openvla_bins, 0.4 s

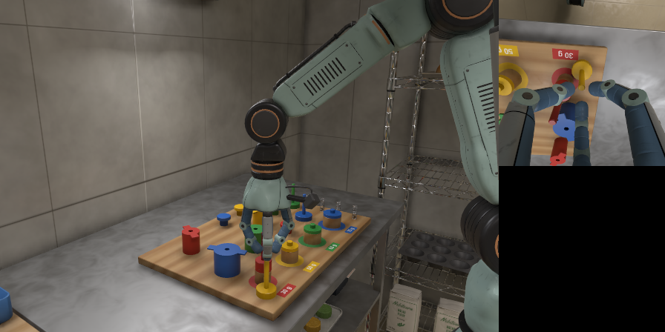R 34 161 762, 1 97 26, -87 13 -47, 21, tips 0 -19 146, 16 9 146, -16 9 146. Base. Camera 477, 0 -97 -26

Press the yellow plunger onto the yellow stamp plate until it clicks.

128 148 133 128 128 128 39 128 128 128 128 128 128 128 128 128 128 128 128
